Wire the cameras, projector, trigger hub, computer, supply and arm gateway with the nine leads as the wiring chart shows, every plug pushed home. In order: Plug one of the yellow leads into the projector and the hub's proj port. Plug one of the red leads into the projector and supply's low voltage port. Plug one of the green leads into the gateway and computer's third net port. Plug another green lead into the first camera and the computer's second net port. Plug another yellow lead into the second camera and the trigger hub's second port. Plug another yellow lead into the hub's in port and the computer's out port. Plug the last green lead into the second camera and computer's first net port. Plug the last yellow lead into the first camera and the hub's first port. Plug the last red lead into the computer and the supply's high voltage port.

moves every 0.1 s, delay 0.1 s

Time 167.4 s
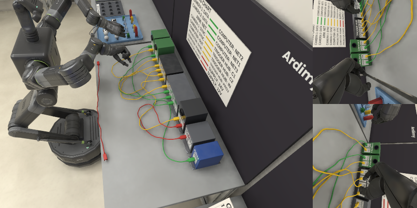C551 R456692485564571471541500591010t515529625i515565626m506543574r490540566l479539559e415637399 L440692559541571557419501558010t515471624i515435626m506457574r490460566l479461560e356638607

R499499498500500500500 B499456500
R500499499 B498449500
B498443500
B498438500
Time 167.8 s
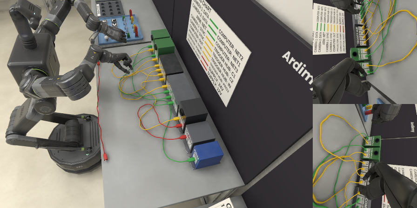C551 R459692468564571471541500591010t515529625i515565626m506543574r490540566l479539559e418637383 L444692541541571557419501558010t515471624i515435626m506457574r490460566l479461560e359638590

B498433500
B498430500
B498427500
B498427500
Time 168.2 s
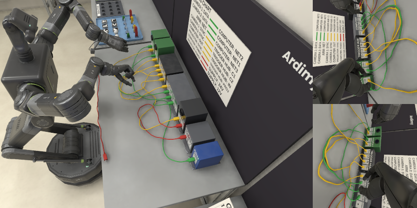C551 R464692442564571471541500591010t515529625i515565626m506543574r490540566l479539559e423637357 L448692515541571557419501558010t515471624i515435626m506457574r490460566l479461560e364639564

B498427500
B498428500
B498429500
B497432500
